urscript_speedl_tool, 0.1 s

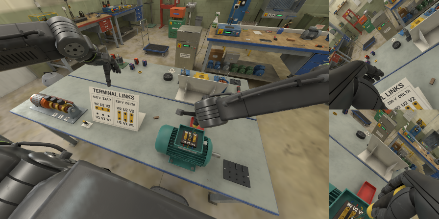R 137 394 271, -2 100 1, 38 0 93, 19, tips 15 22 104, 17 52 105, 4 57 105, -11 47 101, -23 50 92. L -218 274 411, 0 100 0, -13 0 -99, 81, tips 13 10 103, 18 -89 104, 3 -90 105, -11 -90 102, -24 -88 86. Base. Camera 802, 0 77 64, 100 0 0

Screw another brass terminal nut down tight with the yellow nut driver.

speedl(in_tool([0.001, -0.012, -0.003, 0.06, 0.00, -1.92]), a=5) # right
rq_move(243) # right
set_thumb([0.000, 0.000, 0.000]) # right
set_index([0.000, 0.000, 0.000]) # right
set_middle([0.006, 0.009, 0.009]) # right
set_ring([0.000, 0.000, 0.000]) # right
set_little([0.000, 0.000, 0.000]) # right
speedl(in_tool([0.000, 0.000, 0.000, 0.00, 0.00, 0.00]), a=5) # left
rq_move(0) # left
set_thumb([0.000, 0.000, 0.000]) # left
set_index([0.000, 0.000, 0.000]) # left
set_middle([0.000, 0.000, 0.000]) # left
set_ring([0.000, 0.000, 0.000]) # left
set_little([0.000, 0.000, 0.000]) # left
set_base([0.000, 0.000, 0.00])
